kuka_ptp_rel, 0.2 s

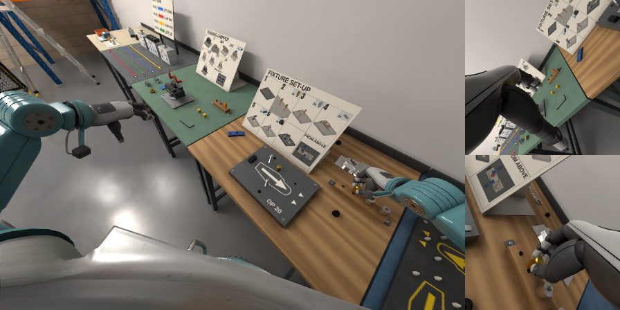R joints 20 61 -33 113 29 -59 48, 472 -348 73, 8 -1 -100, 99 -7 8, 10, tips 15 34 124, 24 59 126, 6 58 125. L joints -18 54 39 132 63 -66 -14, 399 418 242, 37 18 -91, -85 46 -25, 96, tips 15 12 123, 21 -106 124, 4 -106 125. Torso joints 405. Base. Camera 112 20 575, 60 16 -78, 26 -97 0

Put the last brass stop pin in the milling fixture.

R: PTP_REL {A1 -5.82, A2 -2.09, A3 1.20, A4 5.28, A5 -14.62, A6 1.39, A7 7.55}
R: GRIP(0.0)
L: PTP_REL {A1 0.03, A2 0.03, A3 -0.05, A4 -0.02, A5 -0.02, A6 0.01, A7 0.03}
